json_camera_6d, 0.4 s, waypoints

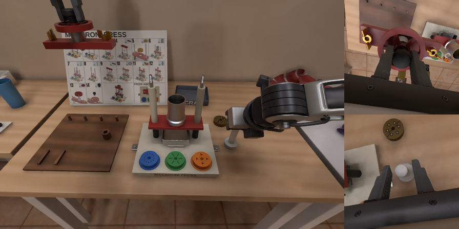R 192 36 479, 1 26 97, 100 2 -1, 35. L -227 -225 363, 0 76 64, 100 1 -2, 28. Base. Head 0 40. Camera 1204, 0 -76 -64
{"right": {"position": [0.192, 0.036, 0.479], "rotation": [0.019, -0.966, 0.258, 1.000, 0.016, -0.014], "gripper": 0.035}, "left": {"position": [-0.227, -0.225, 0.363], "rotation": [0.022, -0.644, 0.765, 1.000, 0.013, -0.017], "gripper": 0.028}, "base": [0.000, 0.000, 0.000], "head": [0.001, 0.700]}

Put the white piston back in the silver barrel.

{"right": {"position": [0.192, 0.036, 0.479], "rotation": [0.019, -0.966, 0.257, 1.000, 0.016, -0.014], "gripper": 0.000}, "left": {"position": [-0.227, -0.226, 0.362], "rotation": [0.022, -0.644, 0.765, 1.000, 0.013, -0.017], "gripper": 0.018}, "base": [0.000, 0.000, 0.000], "head": [0.003, 0.699]}
